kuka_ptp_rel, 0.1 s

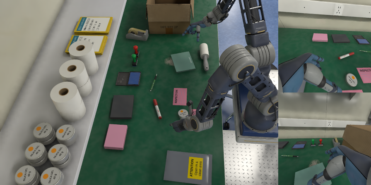R joints 70 35 6 123 85 51 -94, 533 -420 170, 36 62 -70, 87 -50 1, 61, tips 13 -11 103, 13 89 104, 5 36 62, -9 33 56. L joints 33 26 5 139 94 34 -76, 568 169 147, -3 -74 -67, -87 -32 39, 61, tips 13 11 103, 13 -89 104, 5 -37 63, -9 -33 56. Torso joints 560. Camera 527 1019 1370, 16 -63 -76, -99 -13 -10

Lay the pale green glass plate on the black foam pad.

R: PTP_REL {A1 -0.48, A2 1.18, A3 0.08, A4 -1.77, A5 -1.12, A6 0.00, A7 -0.97}
R: GRIP(60.5)
L: PTP_REL {A1 -4.49, A2 0.16, A3 1.60, A4 -0.87, A5 0.21, A6 -5.33, A7 3.61}
L: GRIP(60.8)
